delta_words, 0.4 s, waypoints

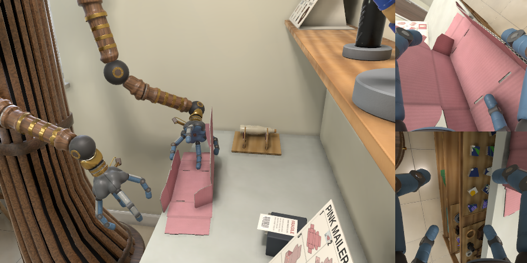R -253 707 924, 45 89 2, 52 -25 -81, 138, tips 0 -79 179, 79 0 179, 0 79 179, -80 0 179. L -27 639 1212, -4 39 -92, -98 18 12, 172, tips 0 96 179, 94 0 179, 0 -95 179, -83 0 180. Base. Camera 1490, -1 40 92, 100 2 0

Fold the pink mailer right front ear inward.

R right 51 down 3 near 33 ccw 7 open 1t500500500i500500500m500500500r499500500 L down 9 away 3 tipaway 0 close 4t500499500i500500500m501503500r443502479 B500500500
